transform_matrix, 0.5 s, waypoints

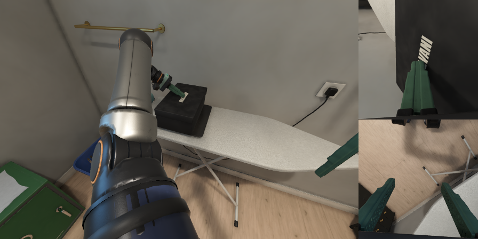R 344 35 1194, 0 0 -100, 0 100 0, 80. L 358 652 1036, 71 -33 -62, -56 26 -79, 0. Camera 74 75 1403, 32 70 -64, 91 -42 0
right matrix: -1.000 0.001 0.002 0.344 0.001 1.000 0.002 0.035 -0.002 0.002 -1.000 1.194; gripper: 0.080
left matrix: -0.418 -0.561 0.715 0.358 -0.908 0.255 -0.331 0.652 0.003 -0.787 -0.616 1.036; gripper: 0.000

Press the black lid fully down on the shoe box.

right matrix: -1.000 0.001 0.001 0.346 0.001 1.000 0.000 0.036 -0.001 0.000 -1.000 1.193
left matrix: -0.415 -0.574 0.706 0.358 -0.910 0.252 -0.330 0.652 0.011 -0.779 -0.626 1.031; gripper: 0.001
